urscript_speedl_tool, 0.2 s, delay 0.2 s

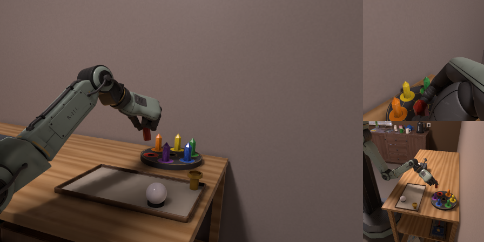R -106 166 859, -2 75 66, 97 -14 19, 8, tips 20 37 148, 21 74 150, 8 54 76, -13 52 67. Base. Camera 1098, 1 16 99, 100 -7 0

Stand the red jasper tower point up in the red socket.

speedl(in_tool([0.010, 0.030, 0.068, -0.28, 0.01, 0.61]), a=5)
rq_move(255)
set_thumb([0.000, 0.000, 0.000])
set_index([0.000, 0.000, 0.000])
set_middle([0.000, 0.000, 0.000])
set_ring([0.000, 0.000, 0.000])
set_base([0.000, 0.000, 0.00])
